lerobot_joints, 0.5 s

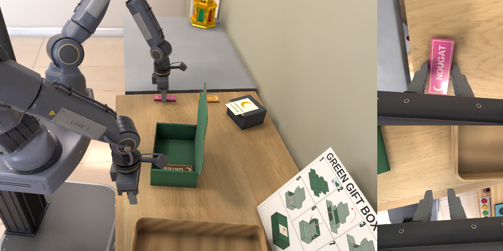R joints 32 19 28 120 -42 44 21, 389 -269 121, 9 1 -100, 7 -100 0, 24. L joints 32 34 12 114 -53 29 29, 405 340 15, 9 1 -100, 11 -99 0, 37. Torso joints 468. Base. Camera 507 -795 842, 1 76 -65, 99 6 9
{"right_j1.pos": 31.9, "right_j2.pos": 18.9, "right_j3.pos": 28.4, "right_j4.pos": 120.3, "right_j5.pos": -42.1, "right_j6.pos": 43.8, "right_j7.pos": 21.1, "right_grip.pos": 22, "left_j1.pos": 32.5, "left_j2.pos": 33.9, "left_j3.pos": 11.5, "left_j4.pos": 114.5, "left_j5.pos": -53.4, "left_j6.pos": 29.2, "left_j7.pos": 28.7, "left_grip.pos": 34, "t1.pos": 468.2, "forward.pos": 0.0, "left.pos": 0.0, "turn_left.pos": 0.0}

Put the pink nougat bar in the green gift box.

{"right_j1.pos": 31.9, "right_j2.pos": 18.9, "right_j3.pos": 28.4, "right_j4.pos": 120.3, "right_j5.pos": -42.1, "right_j6.pos": 43.8, "right_j7.pos": 21.1, "right_grip.pos": 22, "left_j1.pos": 32.5, "left_j2.pos": 33.9, "left_j3.pos": 11.6, "left_j4.pos": 114.4, "left_j5.pos": -53.4, "left_j6.pos": 29.2, "left_j7.pos": 28.6, "left_grip.pos": 25, "t1.pos": 468.2, "forward.pos": -0.1, "left.pos": -0.1, "turn_left.pos": 0.0}
